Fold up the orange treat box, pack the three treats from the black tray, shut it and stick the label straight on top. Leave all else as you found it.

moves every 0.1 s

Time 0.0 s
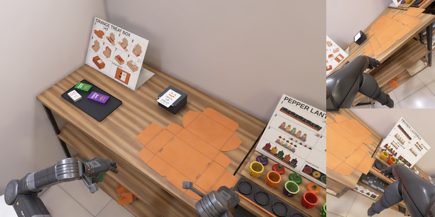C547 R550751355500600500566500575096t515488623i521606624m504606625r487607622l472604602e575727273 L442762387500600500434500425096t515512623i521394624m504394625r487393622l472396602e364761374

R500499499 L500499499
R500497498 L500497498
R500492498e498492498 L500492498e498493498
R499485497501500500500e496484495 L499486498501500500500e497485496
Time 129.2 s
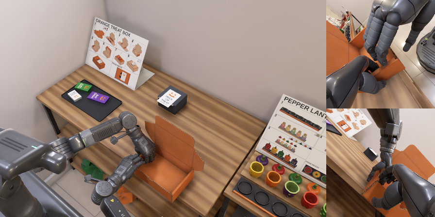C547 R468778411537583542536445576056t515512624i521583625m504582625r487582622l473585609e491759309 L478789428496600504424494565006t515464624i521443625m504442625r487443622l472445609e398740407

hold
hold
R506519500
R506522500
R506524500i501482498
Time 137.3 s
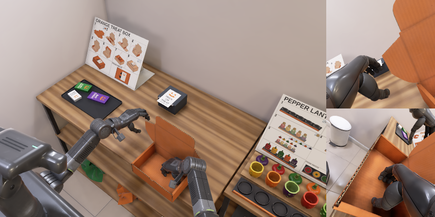C547 R510790405501600500428501570052t515512624i522578625m504580625r487582622l473585609e534729315 L477764460551582525446553435055t515488625i521418625m504418625r487418622l472416610e388759380

Ri499506501 L501501502
R501515497i499507501m501502501
Rm501503501
Ri498509501
L509501496499498500500e507502496
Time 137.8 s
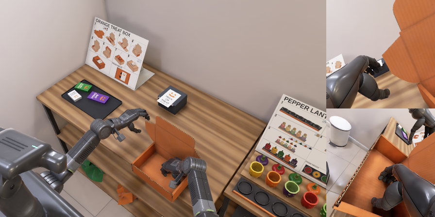C547 R510790405501600500428501570053t515512624i522578624m504581624r487582622l473585609e534729315 L477764460551582526446554435055t515488625i521418625m504418625r487418622l472416610e388760379

Ri498510502m500504502 L524503487498495499500e518504488
Ri498511502 L524504480500495497500e512506483
Ri498512501 L506504480505497495500e490507482
Ri498513500 L490506483509499493500e473507482
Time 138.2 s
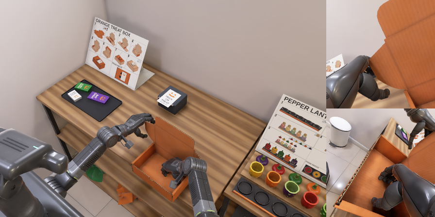C547 R510790404500600500428500570053t515512624i521579626m504582625r487582622l473585609e534729314 L484765453553579530453557433055t515488625i521418625m504418625r487418622l472416610e390762373

Rm500503501 L484507486512500491500e469506480
Ri498513500 L483509485513500491500
L484509480512500492500
Ri498514500 L487505474508500494500
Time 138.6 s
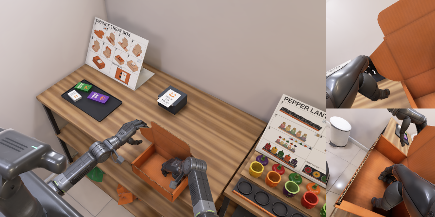C547 R510790404501600501428500570054t515512624i521579625m504582625r487582622l473585609e534729314 L477767446562566543461573444055t515488625i520418625m504418625r487418622l472416610e379764363

Ri498515500 L491501469503500498500
Ri498516500 L499497468496500502500
L509492468489499505500i501501501
Ri498516500m501503502 L517490472485499507500e526502480
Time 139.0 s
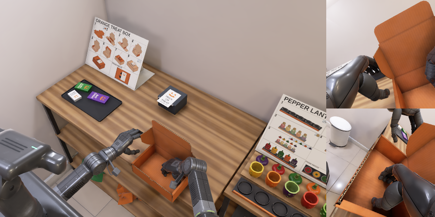C547 R510790404501600501428500570054t515512624i521579625m504582625r487582622l473585609e534729314 L476766432561568540461570440055t515488625i520418625m504418625r487418622l472416610e380766349

Ri498517500 L523489479483499507500e528501497
L529491487483499506500e530500513
R500515498496500497500i499516499 L533494496484499506500e531498526
Ri499516499 L535496505486499505500i502500499e529495536
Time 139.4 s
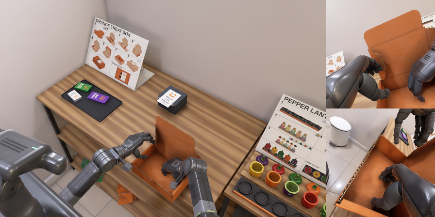C547 R510790404501600501428500569056t515512624i520583626m504583626r487582622l473585609e534729314 L487762424554581523457550425054t515488625i521419626m504418625r487418622l472416610e393766352

Rm500502501 L534499513489499504500e525492542
Ri500505499 L525501514493499503500e517492535
Ri501490500 L512501508i501497500e507496518
R501514496t500503501i501487501 L504500503499500500500i499499500m500499500
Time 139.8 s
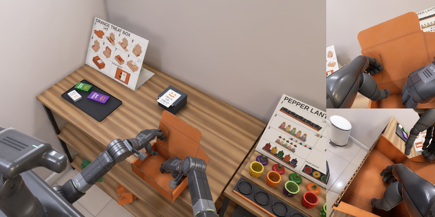C547 R510790405502600500428501569064t515509624i520596624m505580624r487582622l473585609e534729315 L497762428550585515456540419054t515488625i522419625m504419625r487418622l472416610e400763365

Ri502485501m499505503 L501500501m500498500
Rt500505500i501484501m499506503
Ri501483500
Rt500506500i501482500m499508503
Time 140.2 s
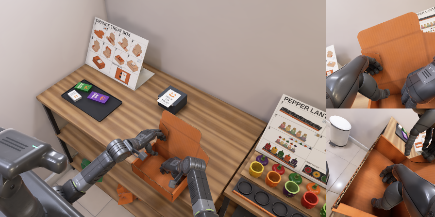C547 R509790405501600500428501570058t515511624i521589625m505579625r487582622l473585609e534729315 L497762428550585515457540419054t515488625i521418625m504420625r487418622l472416610e400763365

Ri501481500 Lm500497500
Ri501483500m498509503 L493500497502500500500e487501501
Ri500484499m498510502 L479500489505501499500e464503502
Rm498510502 L468502488509502497500m501497501e446503503
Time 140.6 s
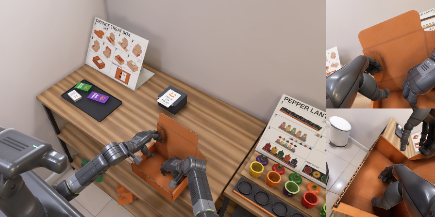C547 R509790405501600500428500570052t515512625i522580625m504580625r487582622l473585609e534729315 L491762425551584519457544422055t515488625i521419625m504417625r487418622l472416610e393764366

Rt501503499m499511502 L464505494513502496500m501500500e443501496
L466508503516502495500m500501500e449498489
Ri500497500 L471510513517502494500e460497485
Rt500498500i500499500m499511502 L480509514513502495500
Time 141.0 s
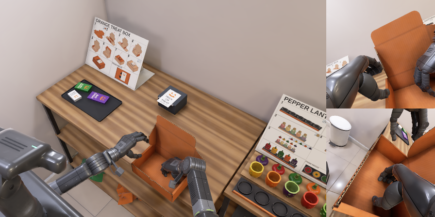C547 R509790405501600500428501570047t515515624i521574625m504580625r487582622l473585609e534729315 L477765428558573536459564436055t515488625i521418625m504417625r487418622l472416610e372763362

Rt500497501i500500501m499511503 L491505508m500501500
Ri500502501m499512503
Rt500498500i499503501 L502501502500500500500
Rt500497500i499505501
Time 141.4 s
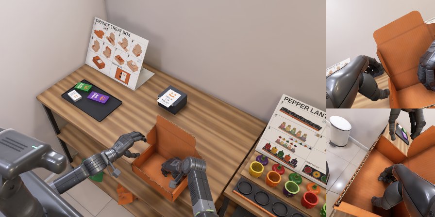C547 R509790405501600500428501570050t515513624i521575625m504581625r487582622l473585609e534729315 L476765429560571538459567438055t515488625i521418625m504418625r487418622l472416610e369763361

Ri499506501
Rt500499500i499507501 L501500501
Ri499508501 Le496498506
Ri499509501 Le490495517
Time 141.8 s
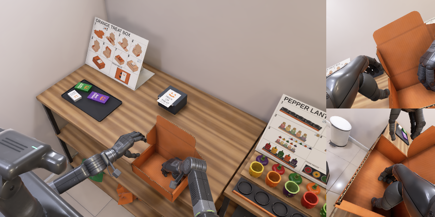C547 R510790404501600501428500569053t515511624i521576625m503583625r487582622l473585609e534729315 L476765428559571538459567438055t515488625i521418625m504418625r487418622l472416610e369763361

Ri499510500m500511502 Le486491525
Ri500511500 Le486489528
Ri499512500m500510502 Le487487529
Le488486530
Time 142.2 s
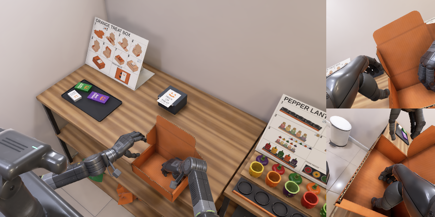C547 R510790404501600501428500570055t515511624i521579625m504584625r487582622l473585609e534729314 L476765429559571538459567438055t515488625i521418625m504418625r487418622l472416610e363758373

Ri500511501m500509503 Le489484531
Rm500508503 Le493488522
Ri500511501
Ri500511500
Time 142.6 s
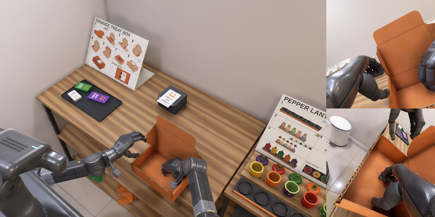C547 R510790404501600501428500570055t515511624i521580626m504584626r487582622l473585609e534729314 L476765429559571538459567438055t515488625i521418625m504418625r487418622l472416610e360754381

Ri500512500m499507502
hold
L499497503t500497500i500503500m500503500r501503500l500501500
L491481507497501502500t500492500i500508500m500508500r501505500l500507500
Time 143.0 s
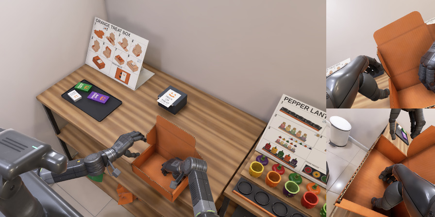C547 R510790404501600501428500570057t515511624i521583626m504583625r487582622l473585609e534729314 L475764429559571537459566437052t515487625i521420625m504420625r488419622l472417610e360754382

Rm499506502 L483464511494501505500t500496500i500502500m500501500r500506500l500506500
L480456512493502506500t501484497i500508499m500504499r500506500l500506500e480460544
L483455511493502506500t500498500i500503500m500504500l500501500e485458542
Ri500508500m499505502 L500457506493502506500t500498500i500504500r500504500l500503500
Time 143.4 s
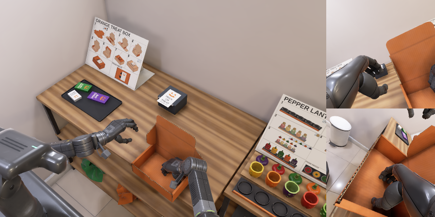C547 R510790404501600501428500570056t515511624i521582626m504583625r487582622l473585609e534729314 L468745433554579529453557433036t515477624i521427625m504426625r488426622l472423610e352739398

L519459501493502506500t500503501i500499501m500501501
L533462497493502506500t501487497i500506499m500502499
Ri501509500m499505502 L539465495493502506500t500499500i500501500m500502500
L541467494493502506500t500494499i500504499m500503499
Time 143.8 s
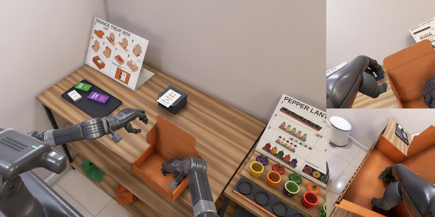C547 R510790404501600501428500569056t515511624i521582626m504583625r487582622l473585609e534729314 L481729430548586519446545429029t516473623i521430625m504428625r488428622l472425610e370734411

L541467494493502506500t499507502i500498501m500501501
Rm498505502 L540467494494502506500t500505501
L539470496494502506500e556476513
L538484501493502506500t500502500
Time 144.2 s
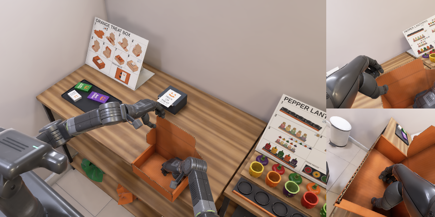C547 R510790404501600501428500569056t515511624i521582626m504583625r487582622l473585609e534729314 L498717427540591509440533427035t515478625i521428626m504429626r488428622l472425610e396726418

L536502507493502505500
Ri501508499m498504502 L528524508493502505500
L520537507494501505500
L510528505
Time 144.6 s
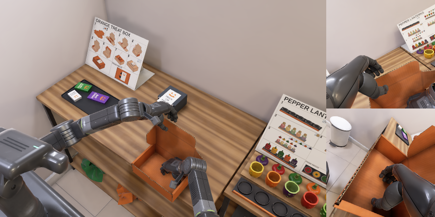C547 R510790405501600500428501569060t515510624i521588625m504581625r487582622l473585609e534729314 L508727429532595499437521426035t515478624i521428626m504429626r488428622l472425610e407725416

Rt500502500i501502500 L503512502499500501500
Ri501500501
Rt500503500i500499501
Rt500503500i500498501 Lt500497500i500504500m500504500r500504500l500502500
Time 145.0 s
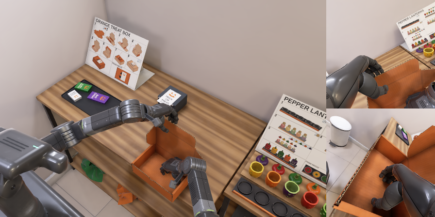C547 R509790405501600501428500569059t515511624i521588625m504581625r487582622l473585609e534729315 L508728429532595499436521426035t515478624i521428626m504429626r488428622l472425610e408726416

Rt500503500i500497501m499507503 Lt500495500i500506500m500506500r500506500l500504500
Ri500496501 Lt500495500i500506500m500506500r500506500
Rt500503500i500495500 Lt500495500i500506500m500506500r500506500l500504500
Ri500494500 Lt500496500i500506500m500506500r500506500l500505500
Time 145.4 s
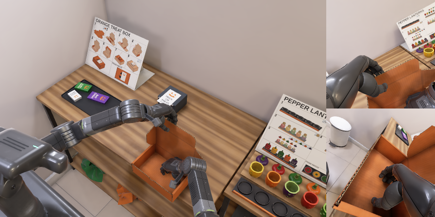C547 R509790405501600501428500569057t515512624i521587625m504580625r487582622l473585609e534729315 L508728429532595499436521426021t515472624i521436626m504437626r488436622l472430610e408726416

Ri500493500m499508502 Lt500496500i500506500m500506500r500506500l500505500
Ri500492500m499509502 Lt500496500i500507500m500506500r500506499l500506500
Ri500491500 Lt500496500i500507500m500506500r500506499l500506500
Ri500490500 Lt500495500i500507499m500506499r500506500l500506500
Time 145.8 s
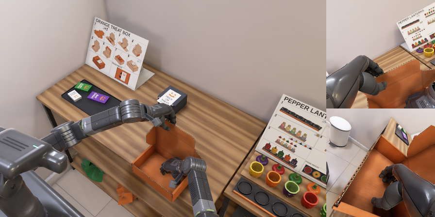C547 R509790405501600500428500570056t515512624i522587625m504580625r487582622l473585609e534729315 L508728429532595499437521426008t515467625i521444626m504444626r487443621l472438610e408726416

Ri500489500m499510502 Lt500495500i500507499m500506499l500506500
Lt500495500r500505500l500506500
Ri499488499m499511502 Lt500495500l500506499
Ri499487499 Lt500493497i499504498m500501499r500506500l500509499
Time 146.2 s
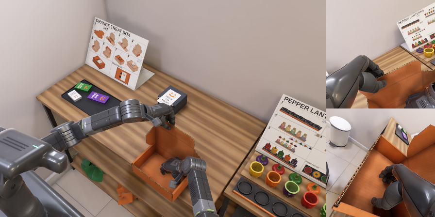C547 R509790405501600500428500570055t515512624i521585625m504580625r487582622l473585609e534729315 L508728429532595499437521426001t515464625i521448626m504448625r487449622l472445609e408726416

Ri499486499m499512502 Lt502479491i499511495m500505497r500505500
Ri500489500 Lt504467483i498518491m501509495r501505498
Rm499512503 Lt505465481i498518491r501507497l501502500
Rm499513503 Lt504465482i498519491m500509496l502502499
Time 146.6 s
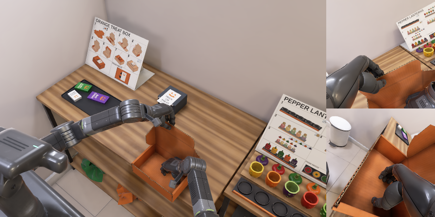C547 R509790405501600500428500570053t515513624i521581625m504581625r487582622l473585609e534729315 L508728429532595499436521426000t516462624i522449625m505450624r487451622l472449610e408726416

Rt500501500 Ll502503499
Lr502507496
Rm499513502 Lr502508496
Rt500499500 L500500501501499499500
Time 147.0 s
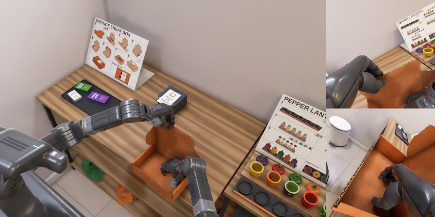C547 R509790405501600501428500570053t515513624i521581625m504581625r487582622l473585609e534729315 L508728429532595499436521426000t515462624i520450625m502450625r486451622l472450609e408726416

Ri499491500 L497501499506499495500
L494501495511499490500
Ri499492500m499513502 L493502493513499488500
L493503494514499488500
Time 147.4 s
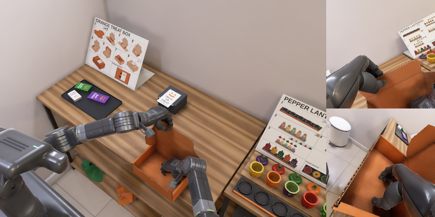C547 R509790405501600501428500570054t515513624i521581626m503583625r487582622l473585609e534729315 L507728427545588514440541431000t515462624i520450625m502451625r486452622l471449610e401731414

L494504494514499487500
Rt500499500 L494505494514499487500e477519487
L494507495514499488500
Rm500510502 L495508495514499488500
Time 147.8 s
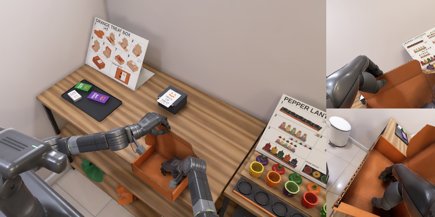C547 R509790405501600501428500570056t515512624i521581626m503584625r487582622l473585609e534729315 L504729425560574531450565443000t515462624i520449625m502451625r486452622l472449610e392739409

Rm500509502 L495509496514499488500
Ri500492500 L496510496514499487500t504466482m503507496l501503499
Rm501508502 L496511497514499487500
L497512498514499487500
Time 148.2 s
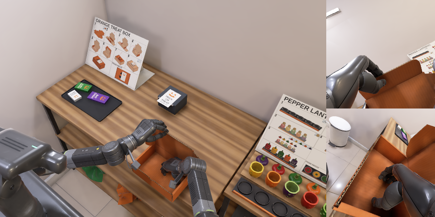C547 R509790405501600501428500570056t515512624i521581626m504584625r487582622l473585609e534729315 L502730422572553544463583459000t516462624i520449625m505450625r486452622l471449610e384748399

L497513498514499487500e491526463
Ri500493499m501507502 L497513499513498487500e495524461
L498514500513498487500e497518468
Rm501506502 L499515500513499488500e498508484
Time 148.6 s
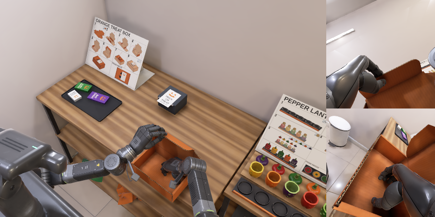C547 R510790405501600501428500570054t515512624i521577625m504585625r487582622l473585609e534729315 L501733421579530554479595478000t516461623i520449625m506450625r486451622l471449610e381757386

Ri500496500 L499516500513500488500t502467483i499520490r503508496l501504498
Ri500499500m500504502 L499515501512500487500
Ri500500501m500503502 L500515501513500486500
Ri500502500 L500513501513500487500
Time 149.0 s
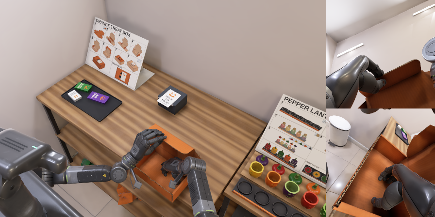C547 R509790405501600501428500570053t515512624i521576625m504585625r487582622l473585609e534729315 L500737420582503557497600499000t516461624i522449625m506450625r487451622l471449609e382755388

Ri500503500m500503502 L501510501508500492500
Ri500504500m500502502 L501505502502500496500
Ri500505501 L501503502
Ri500506501m500501503
Ri500507501m500500503 Lt501473488i497515493m499507496r502507496l501502499
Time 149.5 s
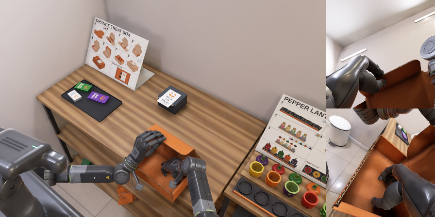C547 R510790405501600501428500570054t515512624i521576625m504585625r487582622l473585609e534729315 L500737420582496557502600504000t516461624i522449625m506450625r487451622l471449609e384754390

Ri500508501 L500504504497500501500t500489497i499506498m500502499r501503499l501501500
Ri500509501m500499503 L498506505495500503500t499500500i498499500m500499500r500499500l500499500
Ri500509501 L498508505495500503500t499500499i496498500m501498500r500498500l499498500
Ri500509500m500498502 L498510504496500503500t499502499i499499499m501499499r500499499l500499499
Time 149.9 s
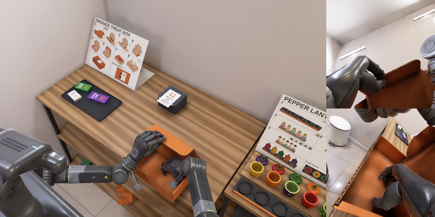C547 R510790405501600501428500570056t515512624i521581626m504585626r487582622l473585609e534729315 L500739420583501556499600500001t516463624i523447626m505447626r487448623l472448609e382754390

Ri500507500m500497502 L499511503496500503500i500499499m501499499r500499499l500499499
Rm500497502 L499511502496499502500t500505500i500495499m500495499r500497499l499494500
Rm500497502 L499511502496499502500t500510501i501486500m500487500r500489499l498484500
Rm500497502 L500511502496500503500t500515501i499481499m499481500r501481498l499479500
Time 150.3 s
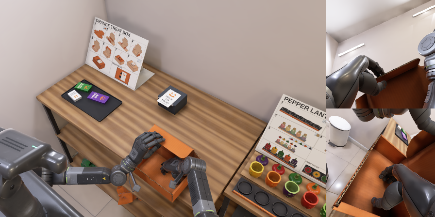C547 R509790405501600501428500570058t515512624i521585626m504584626r487582622l473585609e534729315 L499742420582506557496600496013t516468624i523439625m506439625r486440623l472440609e381755388

Ri500502500m500496502 L500510502496500503500t500517501i498478498m499477499r500474497l500479499
L500509502496500502500i498480497m497481497r502482496l500487500
Ri500501499m500496501 L501509502496500502500i496487498m497488498r503488497l501496500
Ri501501500 L501510501497500503500i497495500m498498500r501501501l501499500
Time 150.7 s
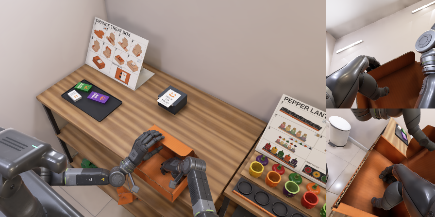C547 R509790405501600501428500569057t515512624i521584625m504583626r487582622l473585609e534729315 L498746420582511556492599491055t515484625i521414623m504415623r488415619l472418609e380756387

Ri501500500 L501509501497500503500i500506502m500506502r499506502l501501501
L501509501496500502500i502509503m501508502r498507502l501502501
Rt500501500i501499500 L502510501496500502500i502508502m501508501r499507501l500504501
Rm500496501 L502511501497500503500i501506501m501508500r499507501
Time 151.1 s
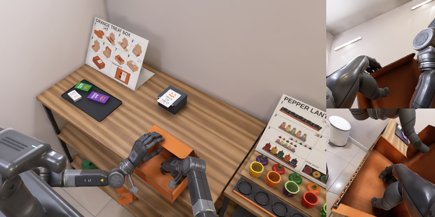C547 R509790405501600501428500570057t515511624i521584625m504583625r487582622l473585609e534729315 L498748420582515555490599488052t515485625i521418626m504417626r488418621l473419609e379756386

Ri501498500 Li500506500m500508500l499501500
L502507501497500503500m500509499r500508500
Ri501497500 L499501499493499506500i500507499m500510499r500509499
Ri500496501 L497494496489500509500i500507499m501511498e490509478
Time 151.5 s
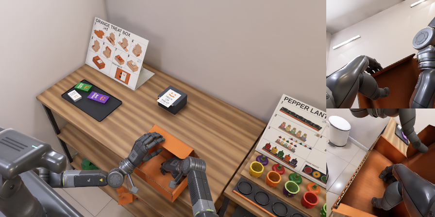C547 R509790405501600501428500570057t515512624i521585625m504583625r487582622l473585609e534729315 L498748419581521556486598484051t515485625i521420626m504419626r487419622l472420609e378757384

L499483497490501508500i500507499r500509499e494509479
Ri500495501m500495502 L502476501494500505500m501508498e502506488
L503481504497500502500i500498500e505503496
Ri500496500m501496501 Li500496500m500502499r501500500e503501499
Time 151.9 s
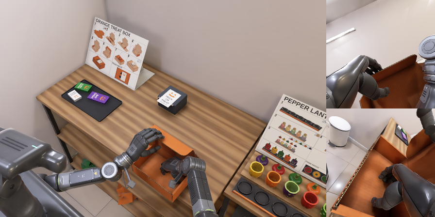C547 R509790406501600501428500570055t515512624i521583626m504581626r487582622l473585609e534729315 L497741419579533552478594475043t515485625i521426625m505427625r487427621l472420609e377759379

Lm499500500r500496500
Lm499499500r500495500
Ri500496500 Lm499499500
Lm500499500
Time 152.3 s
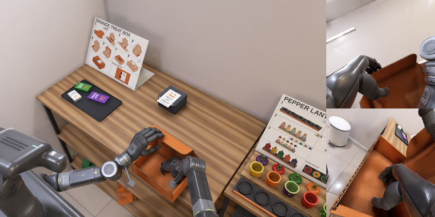C547 R509790406501600501428500570055t515512624i521582626m504581626r487582622l473585609e534729315 L497741419579533552478594475046t516485625i521422625m504425625r487423621l472420609e377759379

L502500500m500499500
Lm500499500
Ri500496499m501498500
hold
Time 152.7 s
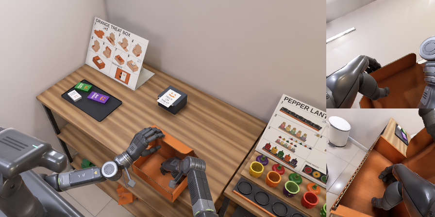C547 R509790406501600501428500570055t515512624i521582625m504581625r487582622l473585609e534729315 L497741419579533552478594475047t516485625i521422625m504423625r487422621l472420609e377760379

Ri500495500m500498501
Rt500499500 L501495500t499505500i500495501m500494501r500494500l500495500
R504515493 L499484498t499510500i500488501m500487501r500489500l501492500
L492481492499500501500t500513500i500486500m500485500r500486500l501490499
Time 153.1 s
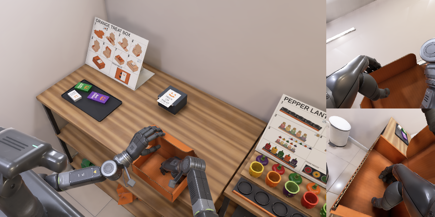C547 R509790406501600501428500570055t515512624i521583625m504581625r487582622l473585609e534729315 L497738419579533552478594475057t515489625i521417626m504417626r487417621l472415610e377760379

L479489480498500503500i500491500m500491500r500491500
Ri500494500m500499501 L474499476496499506500l500495498
L480504482493499510500l499497499
L489508490490499513500
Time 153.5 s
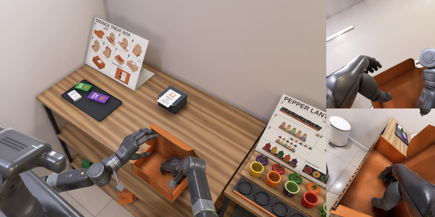C547 R509790406501600501428500570055t515512624i521583625m504581625r487582622l473585609e533729315 L488736410575542551470590469076t515498625i521407626m504408626r487408621l473409608e368758377

Ri500494500 L496513495489500515500
L501516499489500516500
Ri500493500 L503518503490499516500e509489525
Rm501500501 L504519504490499516500e512490523
